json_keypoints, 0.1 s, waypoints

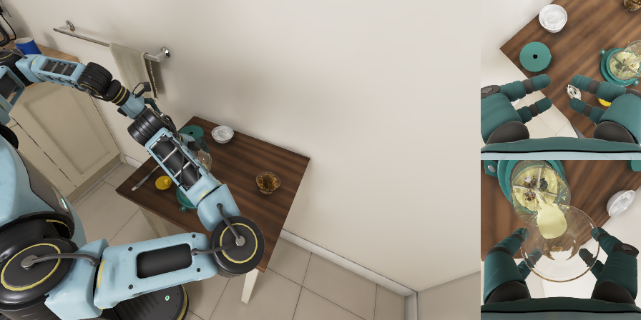R 448 -108 161, 49 -6 -87, 69 64 34, 89, tips 19 -54 131, 19 52 132, -19 38 131, -19 -39 131. L 467 129 171, 51 -29 -81, -50 -87 0, 24, tips 19 20 109, 19 -20 109, -19 -20 109, -19 20 109. Base. Camera 190 -484 679, 51 42 -75, 67 -74 3
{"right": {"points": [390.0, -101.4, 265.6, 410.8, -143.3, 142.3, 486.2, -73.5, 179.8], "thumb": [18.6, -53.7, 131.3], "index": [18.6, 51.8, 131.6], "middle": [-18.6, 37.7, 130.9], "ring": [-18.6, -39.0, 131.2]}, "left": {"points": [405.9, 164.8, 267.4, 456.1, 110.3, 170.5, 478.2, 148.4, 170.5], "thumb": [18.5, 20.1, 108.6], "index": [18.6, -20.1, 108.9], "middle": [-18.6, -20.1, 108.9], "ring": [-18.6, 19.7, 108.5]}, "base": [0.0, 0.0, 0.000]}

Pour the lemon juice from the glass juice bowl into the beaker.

{"right": {"points": [374.2, -88.2, 262.4, 412.5, -136.0, 148.8, 474.5, -72.4, 182.7], "thumb": [18.8, -35.0, 133.1], "index": [19.6, 22.1, 130.9], "middle": [-17.6, 5.7, 122.9], "ring": [-17.6, -6.0, 123.2]}, "left": {"points": [405.9, 163.5, 268.5, 456.1, 110.3, 170.9, 477.4, 148.1, 170.9], "thumb": [18.5, 20.0, 107.9], "index": [18.6, -21.0, 108.7], "middle": [-18.6, -19.8, 108.7], "ring": [-18.6, 19.4, 108.1]}, "base": [0.1, -0.2, 0.000]}
